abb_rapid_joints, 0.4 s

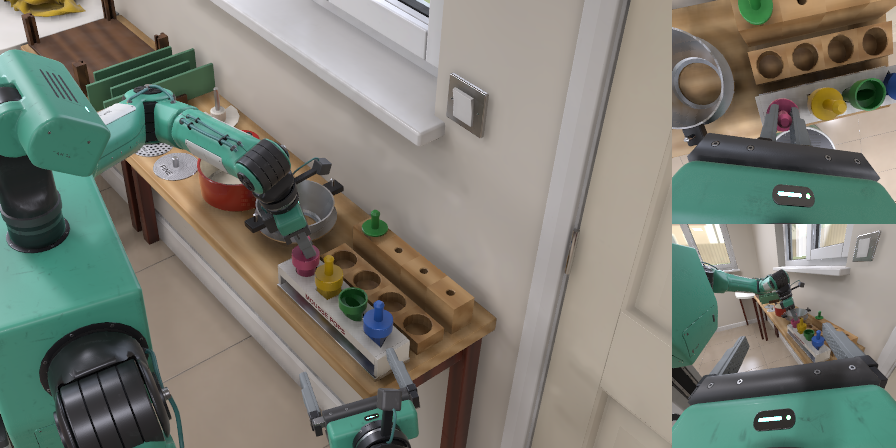R joints 6 30 29 132 -59 87 -39, 381 -262 288, 16 98 -7, 98 -15 9, 110. L joints 65 48 -68 129 60 -94 64, 506 176 112, 34 -6 -94, -17 -99 0, 17. Torso joints 586. Camera 18 -1002 1238, 32 69 -64, 91 -42 0
T_ROB_R: MoveAbsJ [5.9,30.1,29.5,131.8,-58.8,87.2,-39.4], vmax, fine, tool0;
T_ROB_R: g_MoveTo 110.0;
T_ROB_L: MoveAbsJ [64.6,48.1,-67.6,129.0,60.0,-94.2,63.7], vmax, fine, tool0;
T_ROB_L: g_MoveTo 17.0;
Set_torso [585.8];

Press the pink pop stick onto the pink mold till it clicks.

T_ROB_L: MoveAbsJ [64.9,47.8,-67.5,128.6,60.7,-94.7,63.6], vmax, fine, tool0;
T_ROB_L: g_MoveTo 40.0;
